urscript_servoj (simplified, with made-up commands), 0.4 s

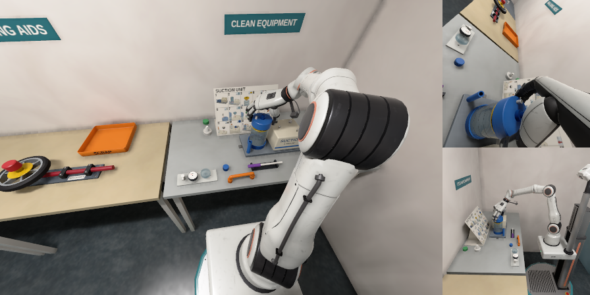R joints 29 12 97 25 71 -135, 634 -165 203, 29 -16 -94, 49 87 0, 99, tips 21 5 177, 34 126 178, 9 126 178, -15 61 79, -31 59 72. Torso joints 465. Base. Camera 20 145 691, 67 -9 -74, -14 -99 0
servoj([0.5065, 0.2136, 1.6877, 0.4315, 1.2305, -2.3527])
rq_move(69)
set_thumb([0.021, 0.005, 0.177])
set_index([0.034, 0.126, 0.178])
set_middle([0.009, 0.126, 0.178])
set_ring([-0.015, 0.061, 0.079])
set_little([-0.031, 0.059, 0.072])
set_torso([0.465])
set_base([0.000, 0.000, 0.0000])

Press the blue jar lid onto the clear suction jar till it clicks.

servoj([0.5060, 0.2146, 1.6964, 0.4388, 1.2215, -2.3579])
rq_move(96)
set_thumb([0.023, 0.042, 0.175])
set_index([0.033, 0.107, 0.178])
set_middle([0.009, 0.106, 0.175])
set_ring([-0.014, 0.060, 0.079])
